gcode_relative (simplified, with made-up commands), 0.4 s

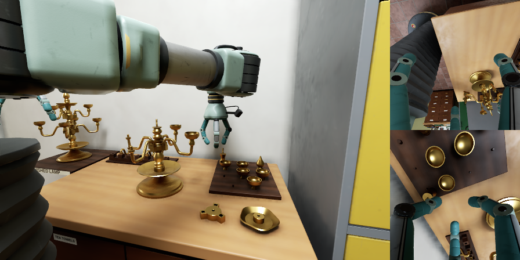R 560 -490 1024, -2 1 -100, -42 91 1, 55, tips 0 -35 146, 31 18 146, -31 17 146. L 430 73 1153, -14 -28 -95, 99 4 -15, 142, tips 0 82 147, 71 -41 147, -71 -41 147. Base. Camera -133 -394 1198, 98 -2 -18, -3 -100 -2

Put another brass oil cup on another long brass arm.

T1 G91 G1 X-1.3 Y-18.7 Z-26.8 A0.1 B-0.6 C-0.1 S54.8
